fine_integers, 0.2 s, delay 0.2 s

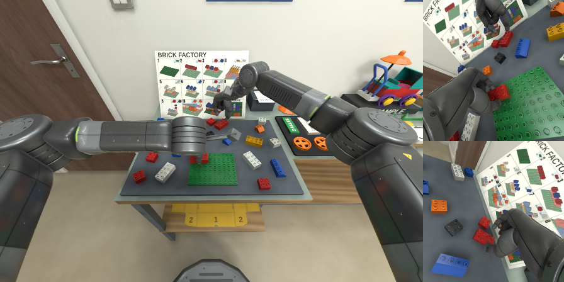R 692 -47 72, 0 0 -100, 70 71 0, 24, tips 15 20 124, 16 74 125, 6 44 74, -10 40 66, -21 39 60. L 493 44 43, 0 0 -100, -99 -15 0, 15, tips 15 -26 124, 15 -67 125, 6 -45 63, -10 -43 56, -22 -42 51. Base. Head 0 34. Camera 184 0 436, 70 0 -72, 0 -100 0
69246,-4718,7228,-11916,-29049,17,2403,1522,1962,12406,1556,7358,12507,596,4370,7430,-959,4007,6614,-2131,3899,5974,49293,4394,4269,23748,-20518,-26,1471,1478,-2618,12403,1479,-6674,12469,601,-4503,6319,-994,-4314,5646,-2227,-4176,5132,0,0,0,-23,5950

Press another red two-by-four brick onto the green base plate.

69256,-4696,7249,-11918,-29054,30,2388,1535,1941,12409,1548,7376,12509,592,4367,7478,-961,4010,6662,-2106,3877,6026,49234,4422,3834,23765,-20496,-44,0,1785,-5722,11296,1968,-3903,11389,600,-4505,6226,-995,-4314,5536,-2140,-4125,5083,0,9,-1,-32,5952
